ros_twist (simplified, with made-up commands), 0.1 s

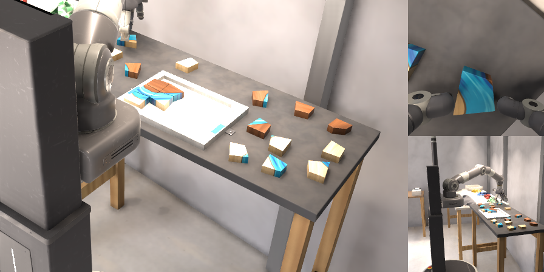R 690 392 37, 0 0 -100, 85 52 0, 48, tips 0 -37 158, 30 122 159, 0 34 160, -30 123 159. Base. Camera -679 -729 926, 70 40 -59, 55 -83 9

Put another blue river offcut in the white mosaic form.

twist: {linear: {x: 0.002, y: 0.002, z: -0.034}, angular: {x: 0.00, y: 0.00, z: 0.00}}
gripper: {position: 0.048}
thumb: {thumb_x: 0.000, thumb_y: 0.000, thumb_z: 0.000}
index: {index_x: 0.000, index_y: -0.005, index_z: 0.010}
middle: {middle_x: 0.000, middle_y: 0.000, middle_z: 0.000}
ring: {ring_x: 0.000, ring_y: 0.000, ring_z: 0.000}
cmd_vel: {linear: {x: 0.000, y: 0.000}, angular: {z: 0.00}}
